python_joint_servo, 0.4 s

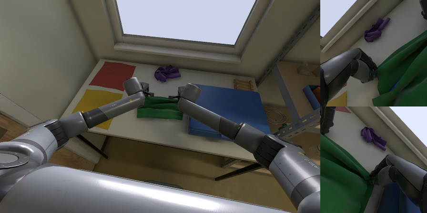R joints 40 25 -65 78 15 -55 63, 622 -24 818, -1 0 -100, 99 15 -1, 0, tips 16 40 125, 24 51 125, 6 52 125, -13 48 121. L joints 26 40 -50 89 17 -54 56, 614 191 817, -2 0 -100, -100 0 2, 0, tips 16 -40 123, 24 -54 124, 6 -51 124, -13 -48 121. Torso joints 734. Base. Head 10 56. Camera 121 12 1477, 55 10 -83, 17 -99 0
right.servo_j([0.698, 0.435, -1.133, 1.358, 0.267, -0.960, 1.092])
right.gripper.move(0.000)
right.move_thumb(0.016, 0.040, 0.125)
right.move_index(0.024, 0.051, 0.125)
right.move_middle(0.006, 0.052, 0.125)
right.move_ring(-0.013, 0.048, 0.121)
left.servo_j([0.450, 0.698, -0.874, 1.547, 0.289, -0.937, 0.972])
left.gripper.move(0.000)
left.move_thumb(0.016, -0.040, 0.123)
left.move_index(0.024, -0.054, 0.124)
left.move_middle(0.006, -0.051, 0.124)
left.move_ring(-0.013, -0.048, 0.121)
torso.move(0.734)
base.move(0.000, 0.000, 0.000)
head.move(0.173, 0.978)

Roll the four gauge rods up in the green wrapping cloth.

right.servo_j([0.672, 0.461, -1.121, 1.436, 0.235, -1.008, 1.120])
right.move_thumb(0.020, 0.070, 0.111)
right.move_index(0.022, 0.033, 0.118)
right.move_middle(0.006, 0.042, 0.120)
left.servo_j([0.419, 0.736, -0.858, 1.643, 0.274, -0.988, 0.985])
left.move_thumb(0.020, -0.062, 0.113)
left.move_index(0.023, -0.040, 0.118)
left.move_middle(0.006, -0.045, 0.121)
left.move_ring(-0.013, -0.047, 0.121)
base.move(0.000, 0.000, -0.001)
